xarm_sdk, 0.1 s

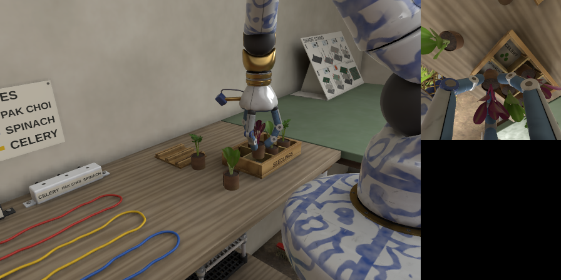R 415 -98 879, 0 1 -100, 23 -97 0, 28, tips 0 -22 146, 19 11 146, -19 10 146. Base. Camera -25 502 1186, 66 -65 -37, -71 -70 -5
arm.set_servo_cartesian([415.2, -98.4, 879.0, -179.8, -0.3, 13.1])
arm.set_gripper_position(169)
arm.move_thumb(0.0, -22.2, 145.6)
arm.move_index(19.4, 10.8, 145.9)
arm.move_middle(-19.4, 10.3, 145.9)
base.move(0.0, 0.0, 0.0)

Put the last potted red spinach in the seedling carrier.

arm.set_servo_cartesian([415.3, -98.3, 861.8, -179.8, -0.6, 13.2])
arm.set_gripper_position(79)
arm.move_thumb(0.0, -17.5, 143.8)
arm.move_index(13.8, 7.6, 143.7)
arm.move_middle(-13.8, 6.6, 143.8)
